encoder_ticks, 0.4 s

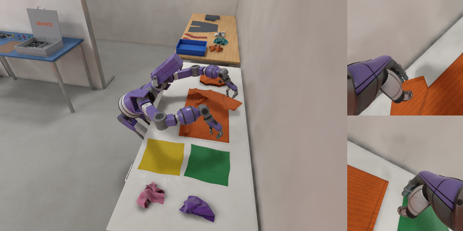R joints 140 44 -86 79 -108 74 -140, 693 -242 910, 1 0 -100, 100 -6 1, 29, tips 15 25 124, 21 69 126, 4 69 125, -12 70 122. L joints 137 41 -81 67 76 -71 24, 722 261 916, 1 0 -100, -100 5 -1, 30, tips 15 -24 124, 21 -69 125, 4 -69 125, -12 -70 122. Torso joints 220. Base. Camera 764 -1293 1956, -26 71 -66, 93 36 2
3639,2553,1069,2948,822,2888,455,29,15,25,124,21,69,126,4,69,125,-12,70,122,3611,2518,1123,2808,2909,1239,2316,30,15,-24,124,21,-69,125,4,-69,125,-12,-70,122,220,0,0,2048

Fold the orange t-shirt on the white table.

3608,2466,1063,2845,799,2838,442,29,15,25,124,21,69,126,4,69,125,-12,69,122,3579,2496,1127,2729,2902,1285,2275,30,15,-24,124,21,-69,125,4,-70,125,-12,-69,122,220,0,0,2048
